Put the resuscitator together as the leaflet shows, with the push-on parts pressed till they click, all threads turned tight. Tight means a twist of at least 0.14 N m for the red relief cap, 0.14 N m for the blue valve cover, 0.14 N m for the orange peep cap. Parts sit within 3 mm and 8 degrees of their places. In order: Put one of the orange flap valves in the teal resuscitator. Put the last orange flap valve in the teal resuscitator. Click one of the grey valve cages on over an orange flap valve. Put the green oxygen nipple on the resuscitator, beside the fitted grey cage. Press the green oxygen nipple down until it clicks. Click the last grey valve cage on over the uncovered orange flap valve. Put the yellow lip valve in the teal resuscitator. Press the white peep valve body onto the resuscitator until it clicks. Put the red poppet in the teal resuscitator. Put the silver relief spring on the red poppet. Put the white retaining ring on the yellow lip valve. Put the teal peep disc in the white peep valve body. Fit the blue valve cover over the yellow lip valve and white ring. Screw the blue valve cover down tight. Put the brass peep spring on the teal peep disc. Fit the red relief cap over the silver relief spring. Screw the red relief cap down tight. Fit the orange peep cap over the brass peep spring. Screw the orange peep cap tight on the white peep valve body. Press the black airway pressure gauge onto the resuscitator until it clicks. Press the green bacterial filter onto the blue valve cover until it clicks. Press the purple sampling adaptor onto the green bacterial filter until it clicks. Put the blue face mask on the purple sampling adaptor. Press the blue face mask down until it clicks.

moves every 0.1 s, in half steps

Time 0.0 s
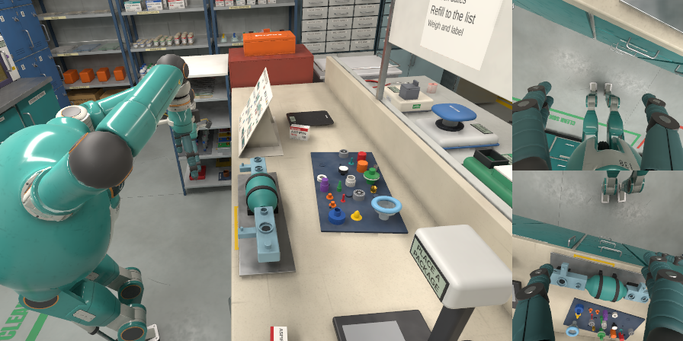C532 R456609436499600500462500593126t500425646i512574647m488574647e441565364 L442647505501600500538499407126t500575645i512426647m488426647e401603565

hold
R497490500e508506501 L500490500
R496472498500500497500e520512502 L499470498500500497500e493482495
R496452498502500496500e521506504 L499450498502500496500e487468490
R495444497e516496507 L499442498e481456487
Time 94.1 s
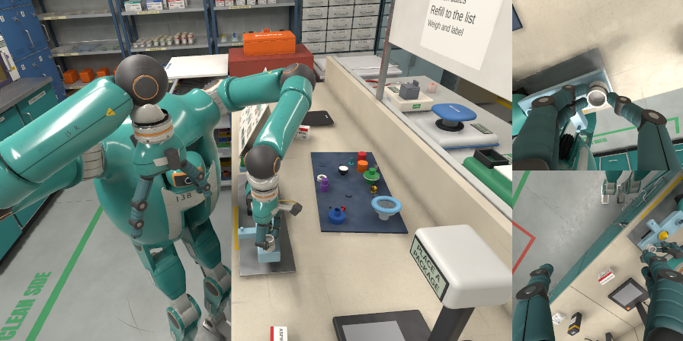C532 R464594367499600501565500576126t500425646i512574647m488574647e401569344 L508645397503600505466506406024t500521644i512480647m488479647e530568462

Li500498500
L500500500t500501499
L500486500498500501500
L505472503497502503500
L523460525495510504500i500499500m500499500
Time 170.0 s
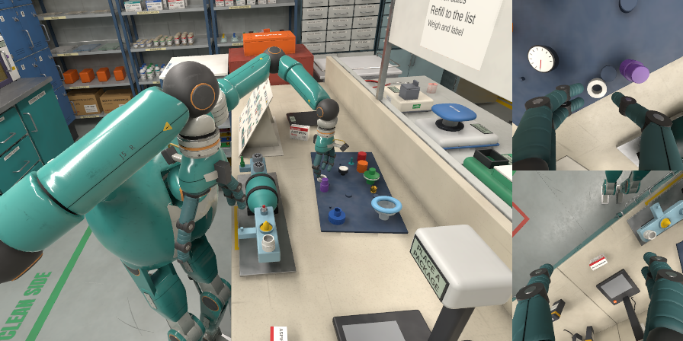C532 R484594355499600500550500587126t500425646i512574647m488574647e426569321 L559661499500600500438500421040t500529645i512472647m488472646e518577554

L499538498
L500520500t500495500i500504500m500505500
Lt500495500i500504500m500505500
Li500504500m500505500
Lt500499500i500500501m500501500
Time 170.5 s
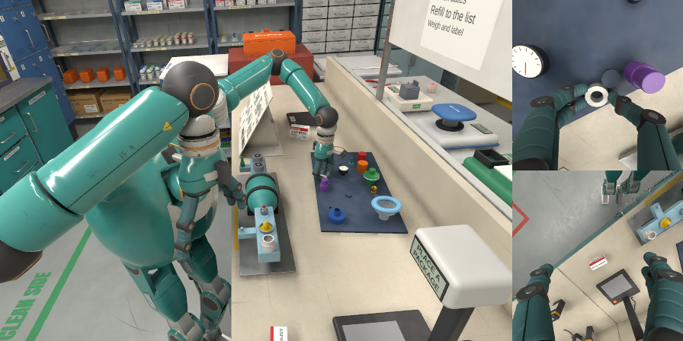C532 R484594355499600500550500587126t500425646i512574647m488574647e426569321 L559668498500600500438500421027t500523646i512479647m488479647e520578553

Lt500495498i500503499m500503499
Lt500491497i500506498m500506498
Lt500489496i500508497m500508497
Lm500508497
L500498500t500489497i500508498m500509498
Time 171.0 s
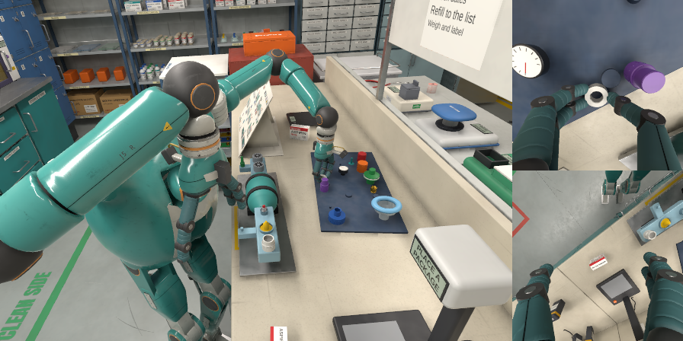C532 R484594355499600500550500587126t500425646i512574647m488574647e426569321 L559668499500600500438500421025t500521645i512479646m488480646e519578553

L500484500
L497468497
L489444483
L476428465
L463430442e506480485
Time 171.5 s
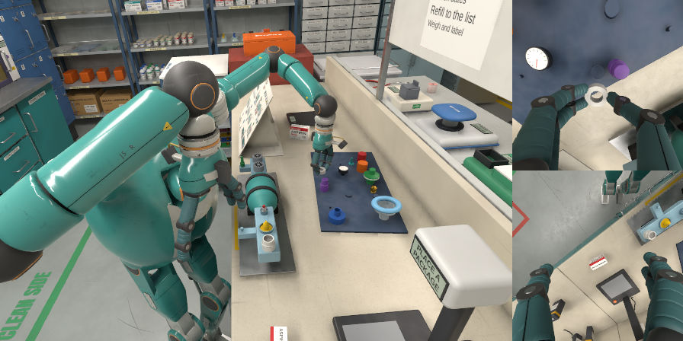C532 R484594355499600500550500587126t500425646i512574647m488574647e426569321 L556655493501600500439500421025t500521645i512479646m488479647e518576554

L454444424
L448456414
L443464412
L442468410500500500500
L442472410
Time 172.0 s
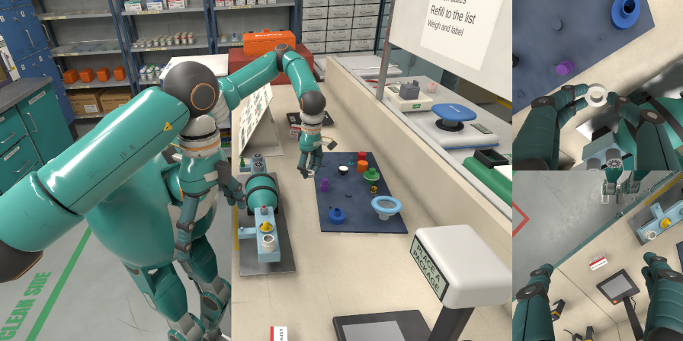C532 R484594355499600500550500587126t500425646i512574647m488574647e426569321 L541644470501600500438501421025t500521645i512479646m488479647e526572543

L442476410e542484425
L441478409e540480416
L440480407e538484407
L440482407e533486401
L440484407e523482396
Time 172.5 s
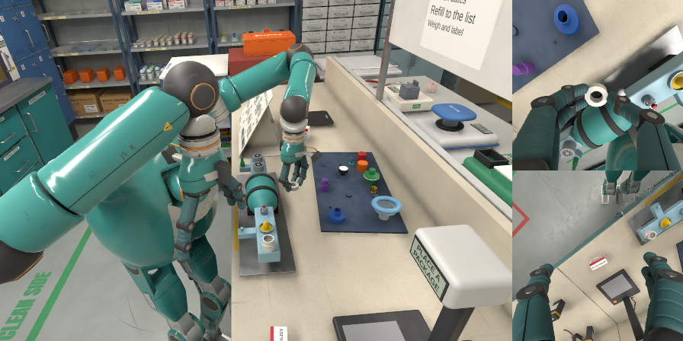C532 R484594355499600500550500587126t500425646i512574647m488574647e426569321 L526638445501600500438501421025t500521645i512479646m488479647e537568520

L440488407e517484391
L440492407e510488389
L442496408e504492388
L447498417e496492400
L455500429
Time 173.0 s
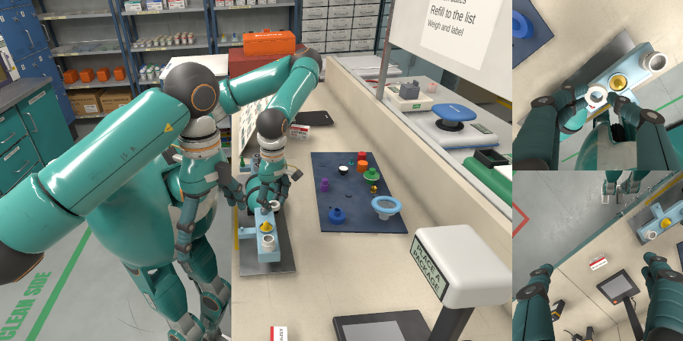C532 R484594355499600500550500587126t500425646i512574647m488574647e426569321 L511637421500600500438500421025t500521645i512479646m488479647e539565490

L465504448
L478508467
L489510480
L495508491
L497506497
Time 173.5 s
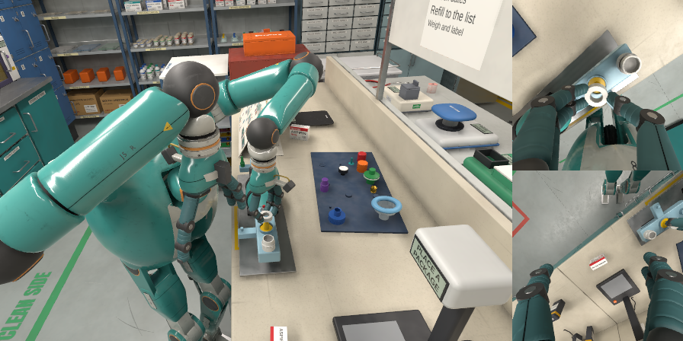C532 R484594355499600500550500587126t500425646i512574647m488574647e426569321 L506639414500600500439500421025t500521645i512479646m488479647e538565480

hold
hold
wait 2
L500508500502500499500
L500516500
L500520500503500500500
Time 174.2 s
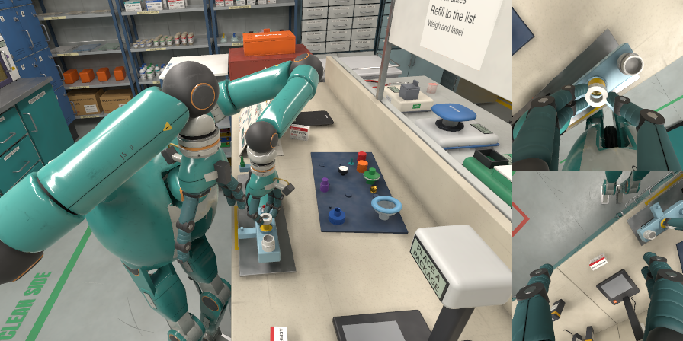C532 R484594355499600500550500587126t500425646i512574647m488574647e426569321 L506641414501600501438501421025t500521645i512479646m488479647e538566479

L500518500
L500520500
L500520500
L501518502
L500514500
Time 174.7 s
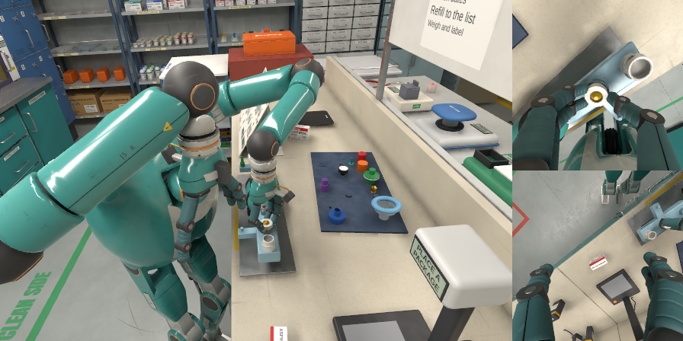C532 R484594355499600500550500587126t500425646i512574647m488574647e426569321 L506646414500600502439501421025t500521645i512479646m488479647e539569477

L498508501
hold
hold
hold
L500500500500498500500t500495499i500504499m500505499
Lt500499500i500501500m500500501
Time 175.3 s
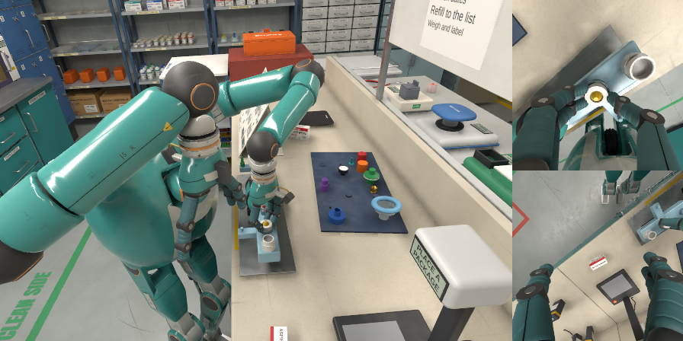C532 R484594355499600500550500587126t500425646i512574647m488574647e426569321 L506647414500600502439501421025t500522646i512479647m488479647e539570477

Lt500501500i500498500m500498500
Lt500502500i500497500m500497500
Lt500503499i500496499m500496499
Lt500506500i500494500m500494500
Lt500505500i500496500m500495500
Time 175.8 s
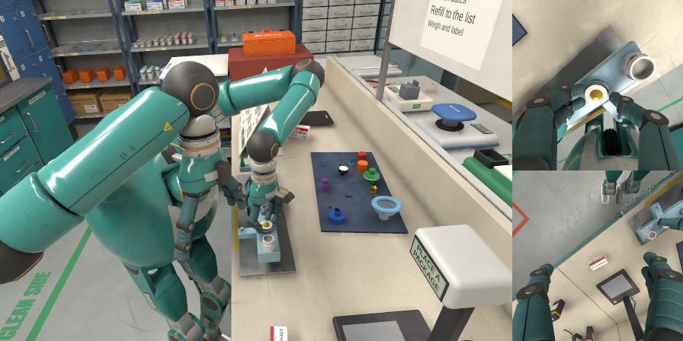C532 R484594355499600500550500587126t500425646i512574647m488574647e426569321 L506647414500600502439501421036t500527646i512474646m488474647e539570477

hold
Li500499500
hold
L500498500
L500486500497500500500
L504470505497498500500
L522458526498496501500
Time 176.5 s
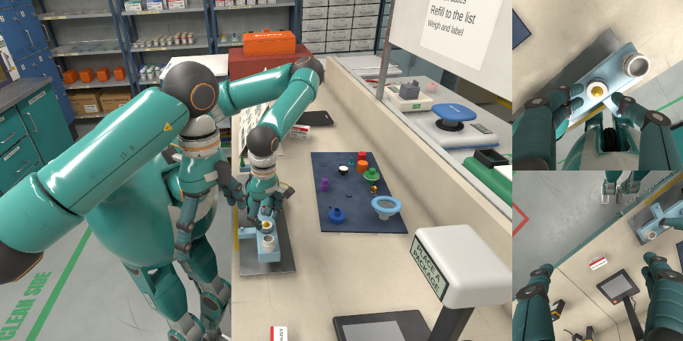C532 R484594355499600500550500587126t500425646i512574647m488574647e426569321 L507642415500600500440500420040t500529646i512472646m488472647e539568479

L543454553500492500500t500495500i500504500m500505500
L560464573500490500500t500489500i500511500m500512500e504482600
L566480583500490500500t500496499i500503500m500504499e501490608
L568492586500488500500t500497500i500502500m500503499e496500612
L568498586501488502500t500499500i500501500m500502500e492510607
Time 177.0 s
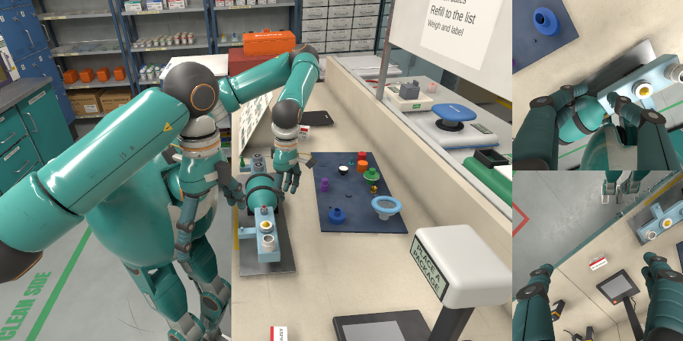C532 R484594355499600501550500587126t500425646i512574647m488574647e426569321 L523636435500600499448499415027t500522645i512478647m488479646e539565504

L569500588500488500500t500494499i500505499m500505499e484510604
L569506588502488499500t500497500i500503500m500503500e480512599
L568506586502488499500t500498500e475514590
L570506585502488499500t500495498i500504499m500504499e470512584
L568510586500488500500t500499500i500501500m500501500e467514576
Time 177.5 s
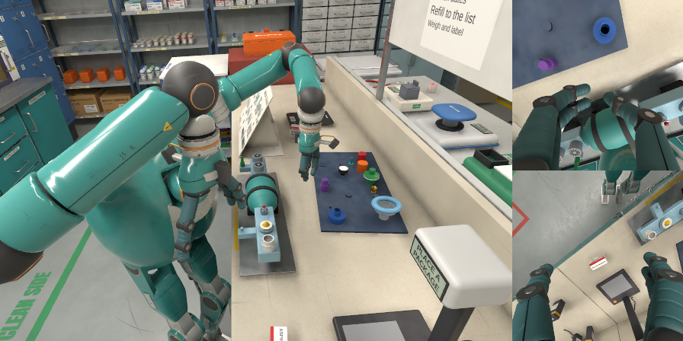C532 R484594355499600500550500587126t500425646i512574647m488574647e426569321 L541637459500600500458500409016t500516644i512483646m488483646e532568531

L568510586500488500500t500496499i500503499m500503499e466514566
L570510585500488500500t500501500i500500501m500500501e468510555
L570516585503488500500t500502501m500499501
L568516586502488499500
L568514586502488499500
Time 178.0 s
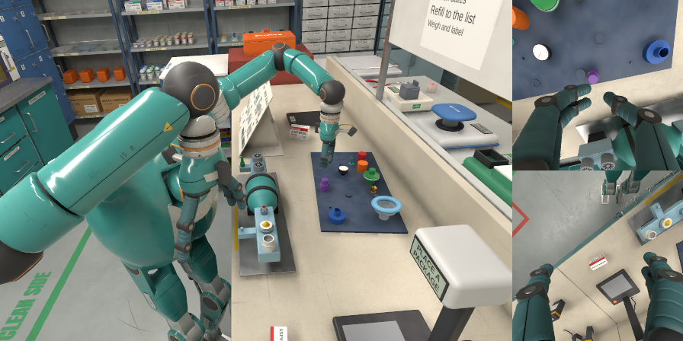C532 R484594355499600500550500587126t500425646i512574647m488574647e426569321 L559641483500600500468500405017t500517645i512483647m488483647e524572546

L568516586500488500500
L567518585500488500500
L568520584502488499500
L570522585502488499500
L567524585499488498500
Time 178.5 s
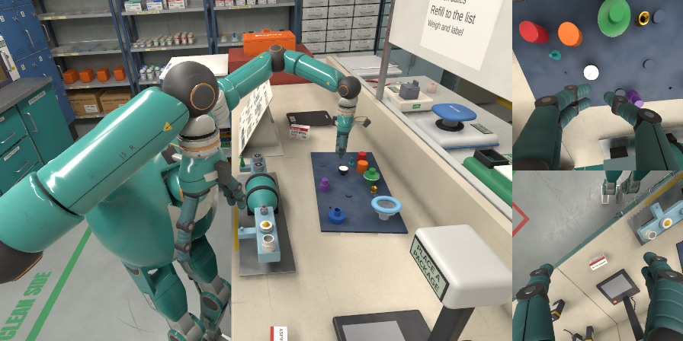C532 R484594355499600500550500587126t500425646i512574647m488574647e426569321 L577646506499600500479500402018t500518645i512483647m488483647e520574551

L566524583499488498500
L560524573502490499500
L551524562502492499500e515506487
L538522546502494499500
L526516528502496499500
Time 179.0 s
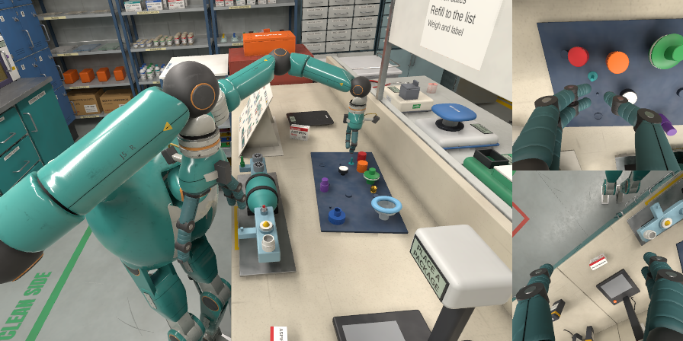C532 R484594355499600500550500587126t500425646i512574647m488574647e426569321 L590652523500600500487500401018t500518645i512483647m488483647e522577550

L511512517
L506508508500498500500
L503506503
hold
hold
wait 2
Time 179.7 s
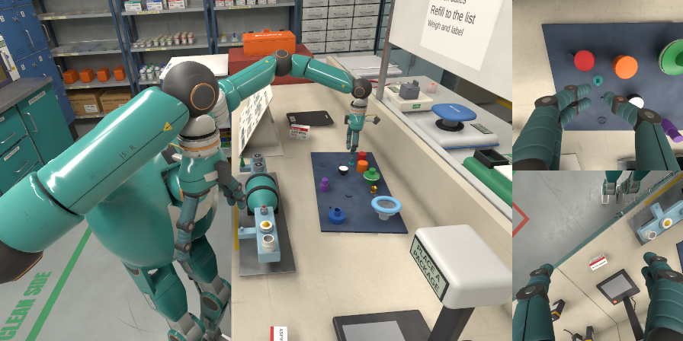C532 R484594355499600500550500587126t500425646i512574647m488574647e426569321 L592654525500600500488500401018t500518645i512483647m488483647e523578549

L500510500
L497524500
L497536500
L498542501t500496500i500505500m500505500
L498538501t500495500i500506500
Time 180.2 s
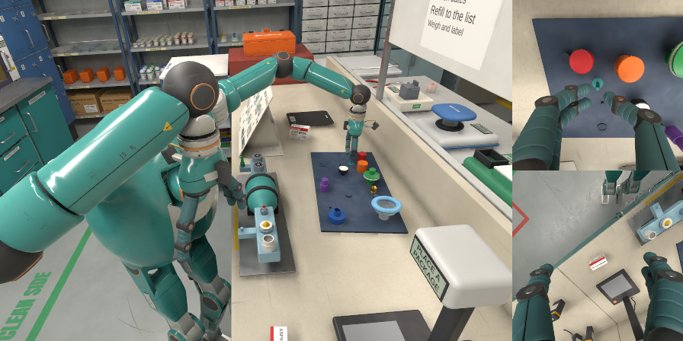C532 R484594355499600500550500587126t500425646i512574647m488574647e426569321 L591661525500600500488500401016t500517645i512484647m488484647e524580548

L500530500t500495500i500506500m500506500
L500516500t500495500i500506500m500506500
Lt500495500i500506500m500506500
Lt500495500i500506500m500506500
Lt500497500i500503499m500505499
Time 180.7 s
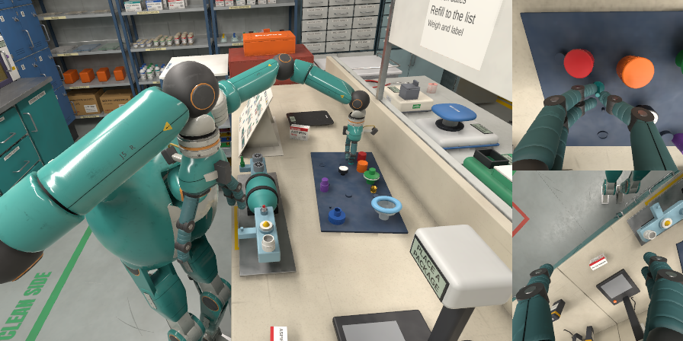C532 R484594355499600500550500587126t500425646i512574647m488574647e426569321 L591665525500600500488500401001t500510646i512491647m488492647e525581548

Lt500497498i500503498m500502498
Lt500495497i500505497m500502498
hold
Li500507498m500502500
L500498500m500502500
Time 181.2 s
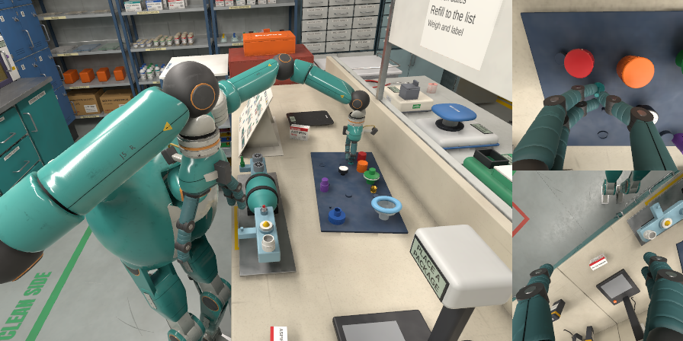C532 R484594355499600500550500587126t500425646i512574647m488574647e426569321 L591665525500600500488500401000t500508645i512492647m488496645e525581548

L499486498
L496470493
L480454470
L462448444
L449452425
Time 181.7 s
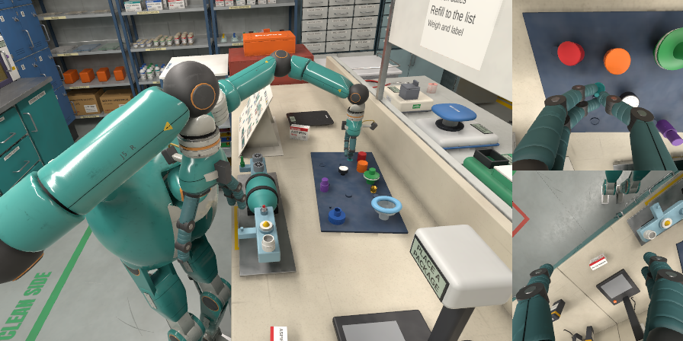C532 R484594355499600500550500587126t500425646i512574647m488574647e426569321 L587656519500600500488500401000t500508645i512492647m488497645e522578550

L442460416500500500500
L439466413
L441470412e504482492
L439474410
L439474410
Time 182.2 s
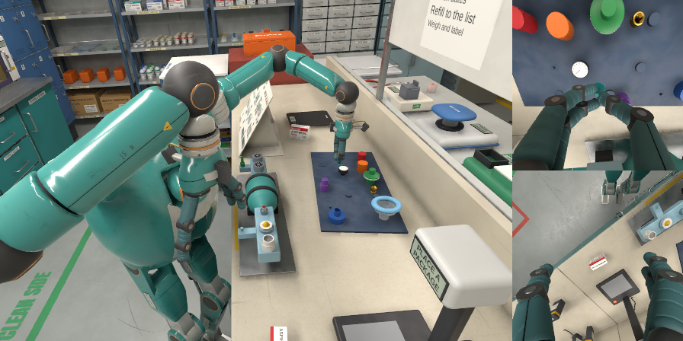C532 R484594355499600500550500587126t500425646i512574647m488574647e426569321 L572647495500600500488500401000t500508645i512492647m488497645e522574549

L438476411
L438478411
L437480410500500500500
L438480409
L438480409e530482442
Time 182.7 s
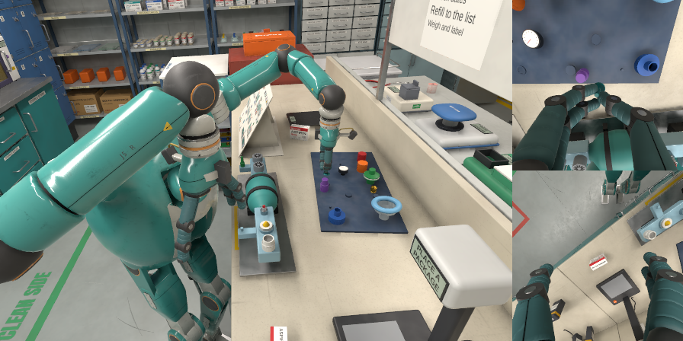C532 R484594355499600500550500587126t500425646i512574647m488574647e426569321 L557641473500600501488501401000t500508645i512492647m488497645e529572539

L437482410
L437482410
L438484409
L438484409e524482416
L438486409e519480412
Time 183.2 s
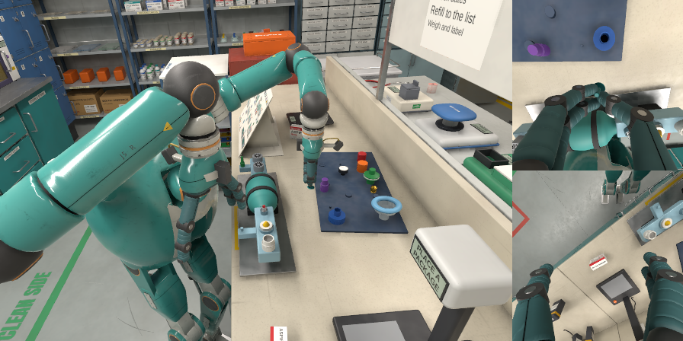C532 R484594355499600500550500587126t500425646i512574647m488574647e426569321 L538636446500600500488500401000t500508645i512492647m488497645e536567519

L438486409e514482406
L438486409
L438488409
L438490409
L437490407t500497499i500507496
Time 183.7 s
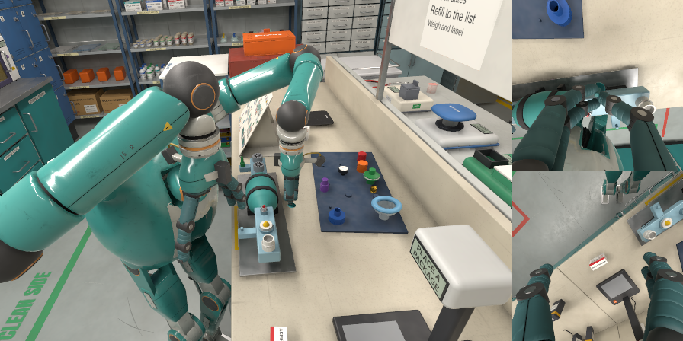C532 R484594355499600500550500587126t500425646i512574647m488574647e426569322 L522633421500600500488500401000t500508645i512492647m488497645e539564492

L438494411e480488400
L443496418499500498500
L450500430
L465502448
L476504465
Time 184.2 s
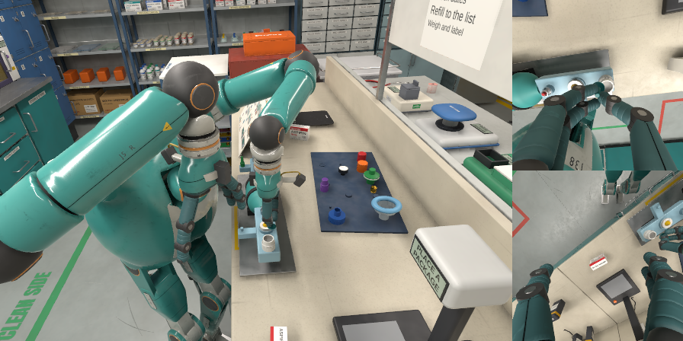C532 R484594355499600500550500587126t500425646i512574647m488574647e426569321 L508632401500600501488501401000t500509645i512493646m488497645e533562469

L486504480t500497499i500505498m500499500
L492506491t500498499
hold
hold
L502500499
hold
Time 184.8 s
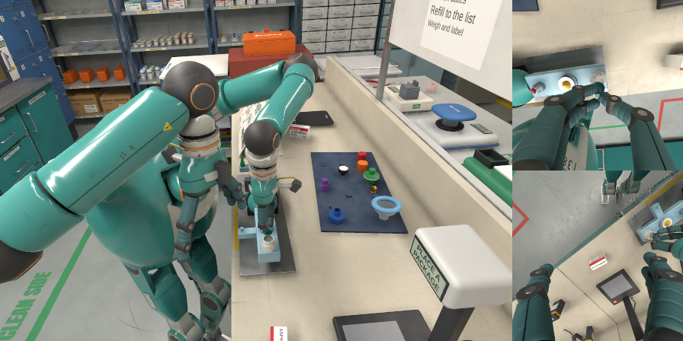C532 R484594355499600500550500587126t500425646i512574647m488574647e426569321 L506633398500600500488500401000t500509645i512492646m488496645e532563466

hold
hold
L500508500
L500516500503500500500
L502520499506500501500
L502520499506500501500
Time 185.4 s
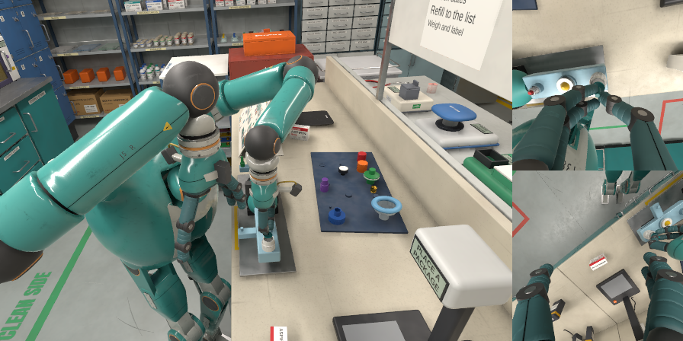C532 R484594355499600500550500587126t500425646i512574647m488574647e426569321 L506636397500600502488502401000t500509645i512492646m488496645e532564465

L500520500
L500518500
L500516500
L500512500
L500508500
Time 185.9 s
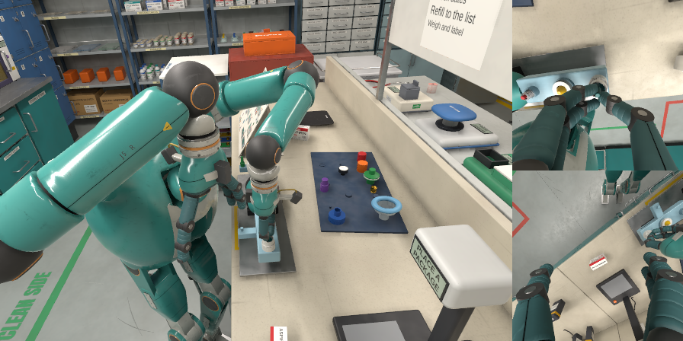C532 R484594355499600500550500587126t500425646i512574647m488574647e426569321 L506640397500600503488503401000t500509645i512492646m488496645e533567463

hold
Li500504499
hold
Li500503499
L500500500500498500500t500499500i500501499
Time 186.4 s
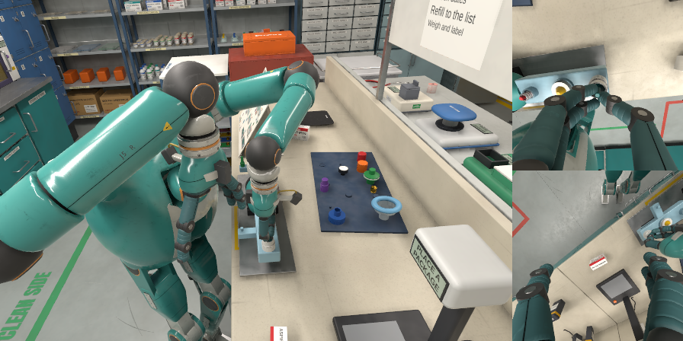C532 R484594355499600500550500587126t500425646i512574647m488574647e426569321 L506641397500600503488503401000t500509645i512492647m488496645e533567463

Lt500501500i500500499m500499500
L500500500500498500500t500503500i500498499m500497500
Lt500504500i500497500m500496500
Lt500505500i500496500m500495500
Lt500508500i500493500m500491501
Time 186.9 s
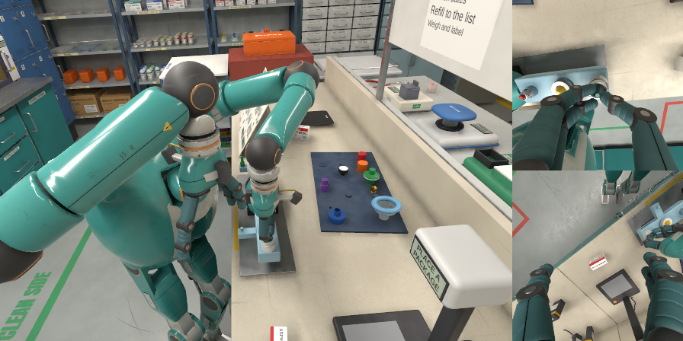C532 R484594355499600500550500587126t500425646i512574647m488574647e426569321 L506641397500600503489503401005t500512645i512489647m488493645e533567463

Lt500508500m500491501
Lt500503500
L500498500
L500486500499500498500
L505472503497500500500
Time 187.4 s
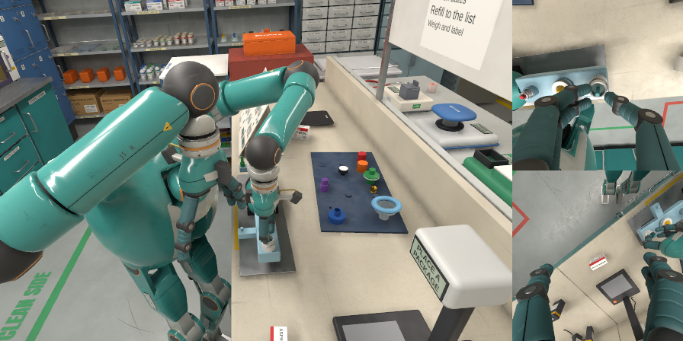C532 R484594355499600500550500587126t500425646i512574647m488574647e426569321 L506640397500600503489503401018t500518645i512483646m488484646e532566464

L524464519494500499500m500499500
L547464539t500504500i500496500m500495500
L568480555e522490575
L579500562i500496500e525500581
L582514565
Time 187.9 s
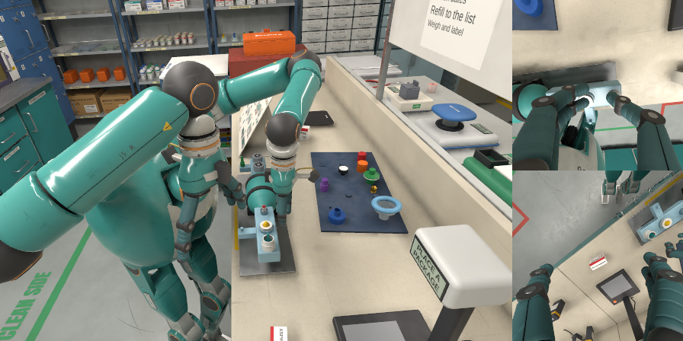C532 R484594355499600500550500587126t500425646i512574647m488574647e426569321 L518633407501600500489500401024t500521645i512480646m488480646e537564480

L582520565500500500500
L582522565
L579526565
L578530563
L579534562
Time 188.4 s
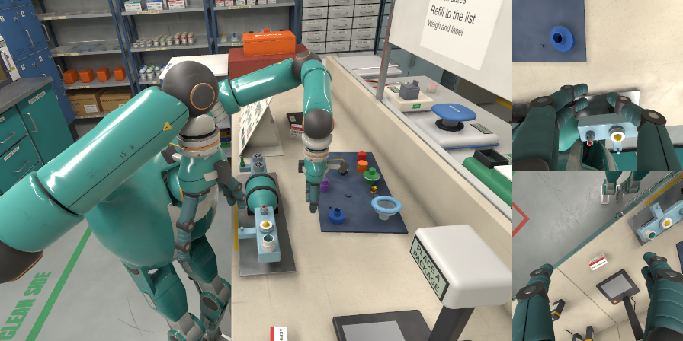C532 R484594355499600500550500587126t500425646i512574647m488574647e426569321 L541640426500600500489500401026t500522645i512479646m488479646e541569499

L578538560e502518553
L574540559
L562538550
L549534540
L534528526
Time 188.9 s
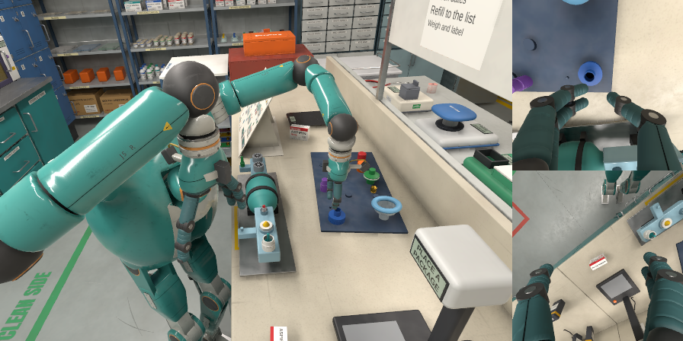C532 R484594355499600500550500587126t500425646i512574647m488574647e426569321 L559650441500600500489500401026t500522645i512479646m488479646e541575511

L521522516
L509514508
L505508503
L503506500
L500504500
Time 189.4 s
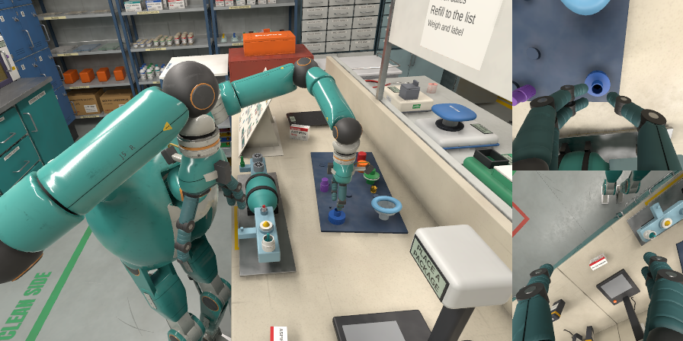C532 R484594355499600500550500587126t500425646i512574647m488574647e426569321 L562653443501600500489500401026t500522645i512478646m488479646e541577512

hold
hold
hold
L500514500500500503500
L500530497t500497500i500504500m500504500
L499538498t500496500
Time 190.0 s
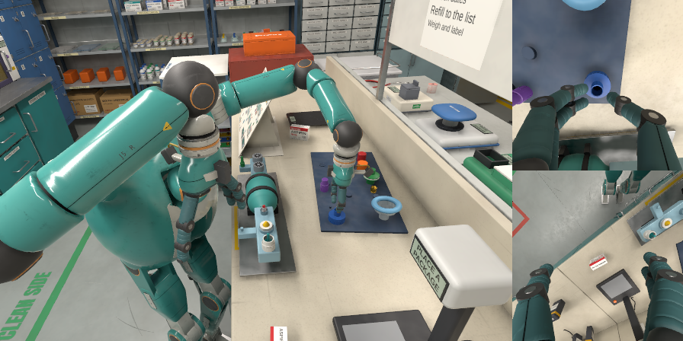C532 R484594355499600500550500587126t500425646i512574647m488574647e426569321 L562657443500600500489500401025t500521645i512479646m488480646e542579512

L500534500i500505500m500504500
L500522500t500496500i500505500m500504500
L500508500t500496500i500505500m500504500
Lt500496500i500505500m500504500
Lt500499499i500501499m500501499
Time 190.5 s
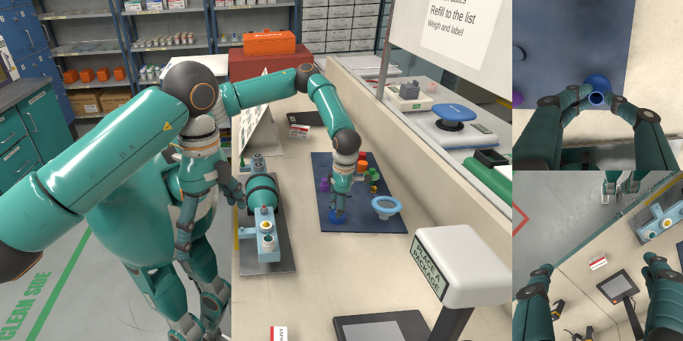C532 R484594355499600500550500587126t500425646i512574647m488574647e426569321 L562661443500600500489500401015t500517646i512485647m488485647e543581511

Lt500494497i500505498m500505498
Lt500489495i500508496m500508496
Lt500488496i500509497m500509497
Lt500489496
L500498500
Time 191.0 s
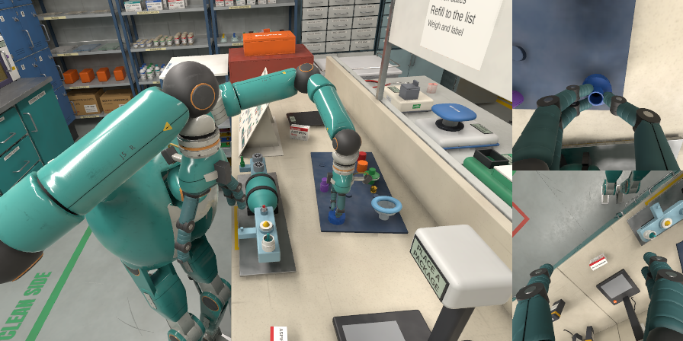C532 R484594355499600500550500587126t500425646i512574647m488574647e426569321 L562662443500600500489500401012t500515645i512486646m488486646e543581511

L500486500
L495470497
L473452486
L447442473e494464489
L428440463e494460479
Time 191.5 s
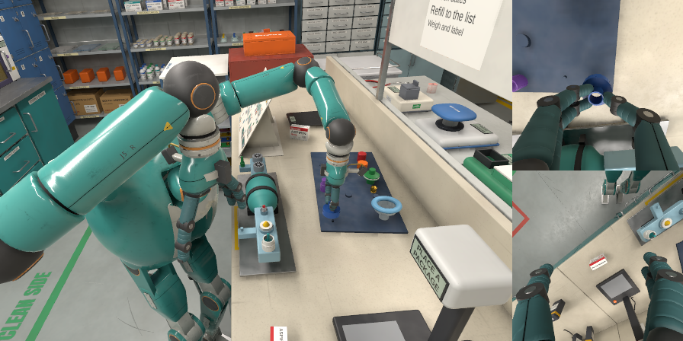C532 R484594355499600500550500587126t500425646i512574647m488574647e426569321 L554651439500600500489500401012t500515645i512486646m488486646e542576511

L419444458e494464471
L415446456
L414450454
L412454453500498500500
L411456454
